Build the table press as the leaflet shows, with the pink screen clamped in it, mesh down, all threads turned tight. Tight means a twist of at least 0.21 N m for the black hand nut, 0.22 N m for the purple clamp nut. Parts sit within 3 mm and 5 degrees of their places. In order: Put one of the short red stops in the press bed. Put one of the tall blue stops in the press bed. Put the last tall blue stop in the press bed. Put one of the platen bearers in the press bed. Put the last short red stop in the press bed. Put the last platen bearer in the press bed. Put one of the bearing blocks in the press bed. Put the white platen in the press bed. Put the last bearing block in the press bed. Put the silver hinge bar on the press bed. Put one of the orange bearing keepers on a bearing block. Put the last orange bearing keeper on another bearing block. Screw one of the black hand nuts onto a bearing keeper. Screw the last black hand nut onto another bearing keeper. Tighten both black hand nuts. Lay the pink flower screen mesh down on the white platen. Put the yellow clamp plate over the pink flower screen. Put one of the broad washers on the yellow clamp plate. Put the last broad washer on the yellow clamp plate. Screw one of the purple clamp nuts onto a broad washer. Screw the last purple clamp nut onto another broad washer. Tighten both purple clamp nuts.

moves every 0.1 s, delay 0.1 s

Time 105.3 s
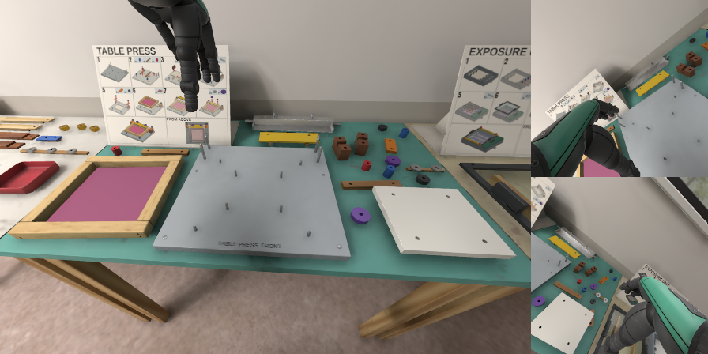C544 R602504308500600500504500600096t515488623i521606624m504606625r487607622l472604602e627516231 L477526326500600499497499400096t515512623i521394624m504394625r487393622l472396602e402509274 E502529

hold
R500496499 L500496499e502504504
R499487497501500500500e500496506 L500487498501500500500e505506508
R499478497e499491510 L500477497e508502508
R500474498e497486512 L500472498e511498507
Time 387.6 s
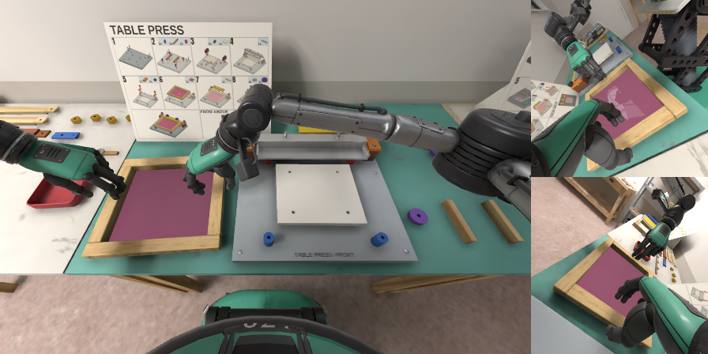C555 R473596309500600500400500493048t515515624i524578625m507579625r490540566l478539559e578551294 L408597305498600500400498493047t515484624i524422625m507422625r490460566l479461560e373527228 E500546

R498523503t500502500i500498500m500498500r500500501 L501523501t500497500i500501500m500501500r500501500l501500500
R499520502t500506500i500497500m500497500r500500499 L501520500t500493499i500503500m500503499r500500499l500500499
R500513500t501512498i499494500m500494499r500500498l501500498 L500512500t500503500i500501500m500501500r500500501l501500500
Rt500502500i500499500m500499500r499500500l501500500 Lt500503500
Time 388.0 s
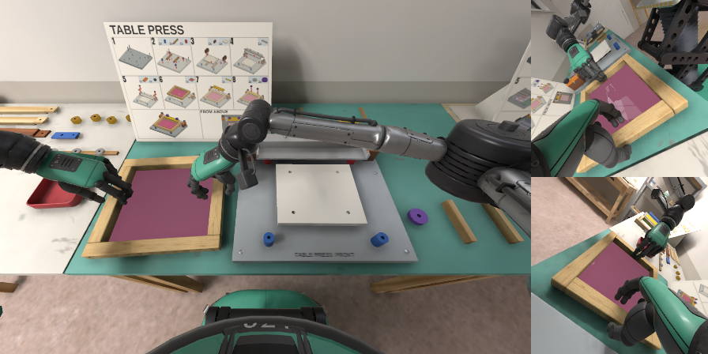C555 R472605310500600499400500493040t515521624i524575625m507576625r490540566l478539559e577555293 L408606305500600499400500493038t515478624i524425625m506424625r490460566l479461559e373530230 E500546

Rt500495500i500501500r500500501
Rt499491502
Rt499500501i500498500m500498500l500500501 Lt500498500i500502500m500502500
Rt500509500i500491500m500491500 Lt500492500i500508500m500508500
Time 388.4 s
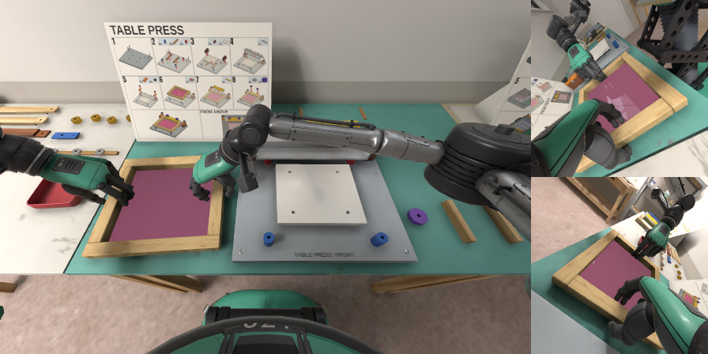C555 R472605310500600500400500493041t515519624i524575625m507575625r490540566l479539559e577555294 L408606305500600500400500493041t515481624i523425625m507425625r490460567l479461559e373530230 E500546

Rt500513500i500489500m500488500 Lt500489500i500512500m500512500
Rt500508500i500489500m500489500 Lt500489500i500512500m500512500
Rt501507498i500499499m500499499r500500499l500500499 Lt500498500i500501500m500501500r500500499
Rt502519493i499493497m499494496r500500497l500500497 Lt501487496i499505498m499505497r500500497l500500498
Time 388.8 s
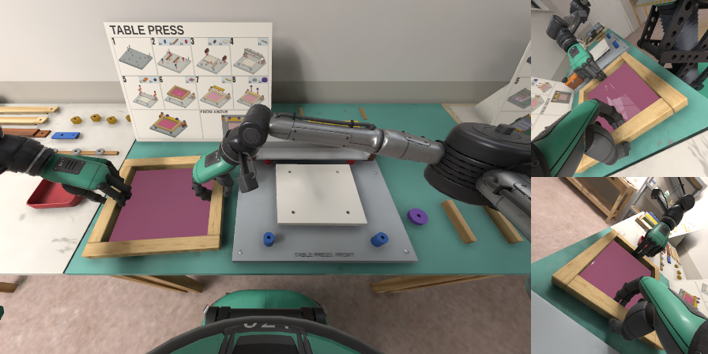C555 R472605310500600500400500493024t515527625i524566626m507566626r490540566l479539560e577555294 L408606305500600500400500493024t515473625i524434626m507434626r490460567l479461559e373530230 E500546

Rt503531487i498488495m499488493 Lt503475490i498511495m499511494
Rt503530487i498485495m499486493r500500497l501500497 Lt503470487i498515494m499514493r500500497l500500497
Rt503530488i498484495m499484494r500500497l501501498 Lt503471488i498515495r500500497
Rl501501498 Lt503470488i498517495m499516494r500500497l501500497
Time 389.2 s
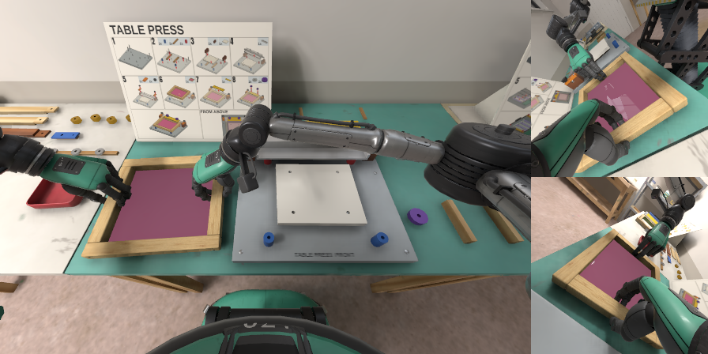C555 R472606310500600500400500493022t515530624i524567625m506567624r490540563l479539556e577555293 L408606305500600499400500493022t515471623i523434625m506434624r490460563l479461557e373530230 E500546

Rr500500497l500501498 Lr500500497
Rl500500498 Lr500500497l501499498
Rr500501497l500500498 Ll500500498
Lt504469488r500499497l500500498
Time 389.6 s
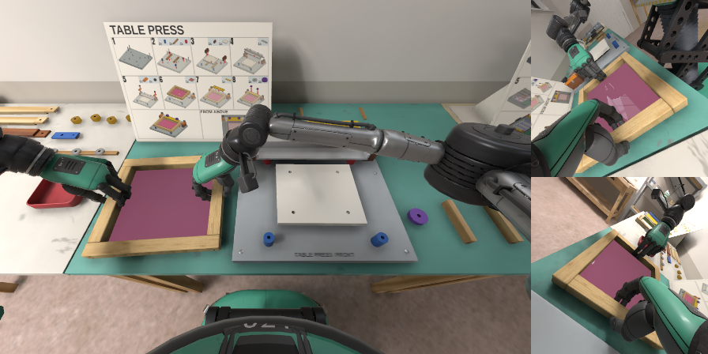C555 R472606310500600500400500493022t515530624i524567625m506567625r490540559l479540554e577555293 L408606305500600500400500493022t515471624i523434625m505434625r490460559l479460554e373530230 E500546

Rr500501498l500501498
hold
Rr500501498 Lr499499499l500499499
hold
R500496499 L500497499
R500484499r499502499l500501499e501490502 L500485499t503469488r500499499l500499499
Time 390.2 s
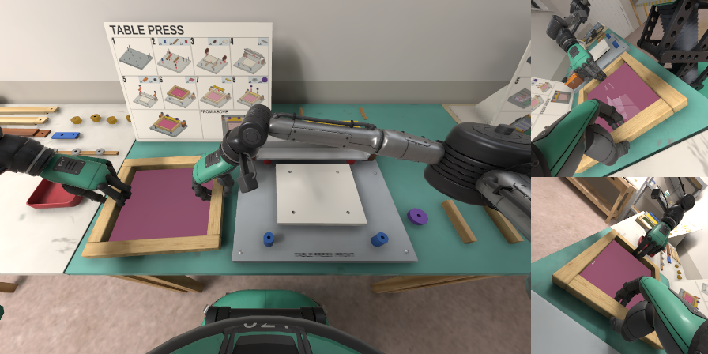C555 R472605310500600500400500493022t515530624i524567625m506567625r490542556l478541552e577555293 L408606305500600500400500493022t515471624i523434625m505434625r490459557l479460552e373530230 E500546

R501470500e502484504 L500470500
R501459500e501481505 L500459500
R503456499e502481505 L503455499
R512456500e510481501 L511456500
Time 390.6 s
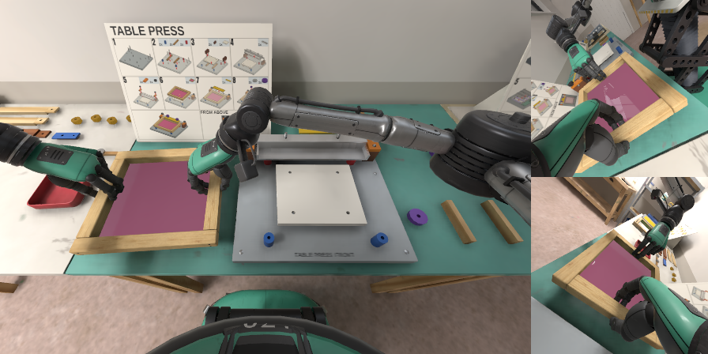C555 R472593310500600500400500493022t515530624i524567625m506567625r490543556l478542551e578548295 L408593305500600500400500493022t515471624i523434625m505434625r490458556l478459551e374526227 E500546

R523462499e520484497 L523462500500501500500
R537475499e531490490 L536475501
R547488499499501500500e540497483 L546488501500501500500
R551495500e543499477 L551496501500501500500
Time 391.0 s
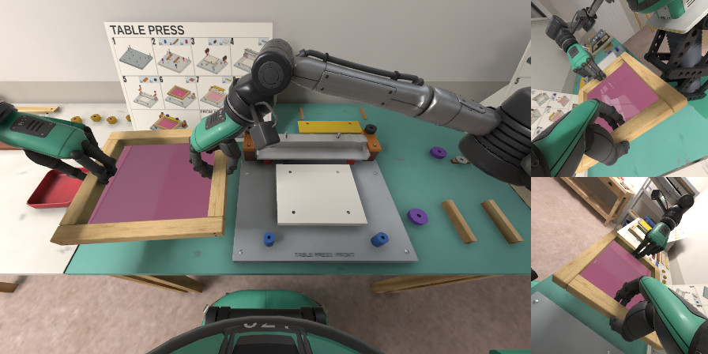C555 R484579310500600500400500493022t515530624i524567625m506567625r490543555l478542551e590543291 L419580305500600500400500494022t515471624i523434625m505434625r490458556l478459551e374527229 E500546

R552499499499501500500e542500473 L552499501500501500500
R552500499500501500500e541499470 L552499501
R552500499500501499500e538498468 L552499500500501500500
R552499499499501499500e535496466 L552499501
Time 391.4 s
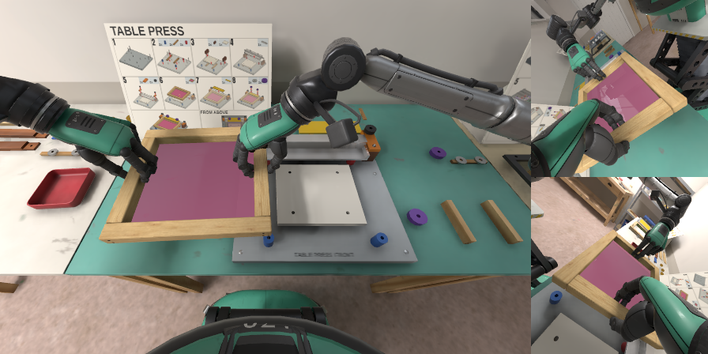C555 R505579309499600500400499495022t515530624i524567625m506567625r490543555l478542551e607543279 L441580306499600500400499495022t515471624i523434625m505434625r490458556l478459551e375536239 E500546

R552499499499501500500e532494464 L552499501501501499500
R552500499e529494463 L552500501501501499500e514521536
R552500499500501499500e525494463 L552500501
R552499500500501499500e522491463 L552499501500501500500
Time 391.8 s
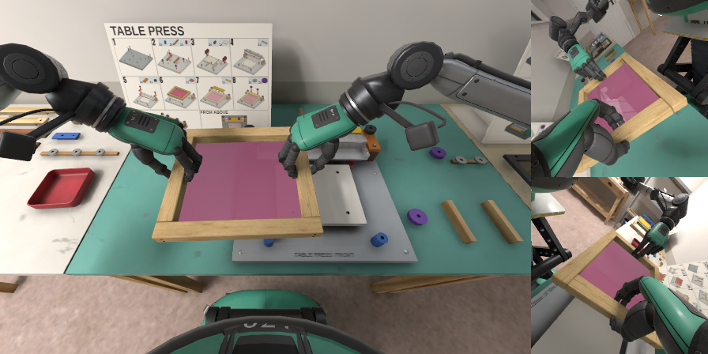C555 R527579309499600500400499497022t515530624i524567625m506567625r490543555l478542551e620541263 L463580307500600500400500497022t515471624i523434625m505434625r490458556l478459551e380545254 E500546

R552500500e519490463 L551500500500502500500
R552499500499501500500 L551500501
R552500499499502500500 L551500501
R549502499 L549503501500501499500
